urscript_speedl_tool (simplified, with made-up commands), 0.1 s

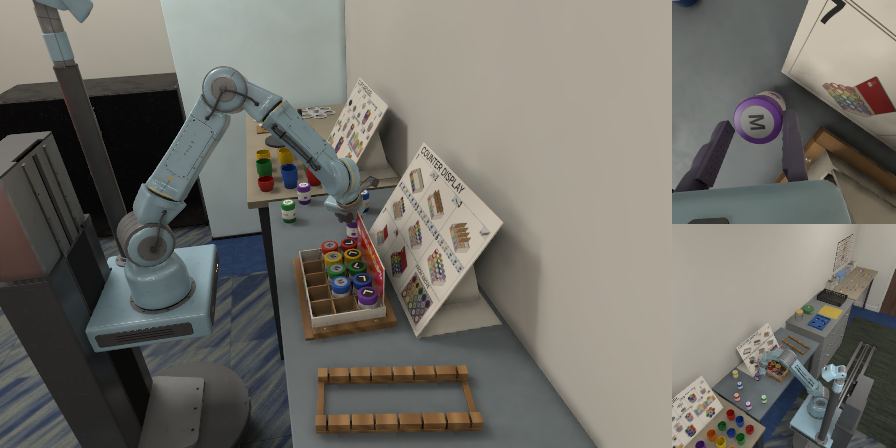R 38 634 1036, 25 91 33, 82 -1 -57, 53. Base. Camera 694, -2 52 85, 100 4 0

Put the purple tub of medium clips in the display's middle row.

speedl(in_tool([0.000, 0.000, 0.000, 0.00, 0.00, 0.00]), a=5)
rq_move(207)
set_base([0.000, 0.000, 0.00])
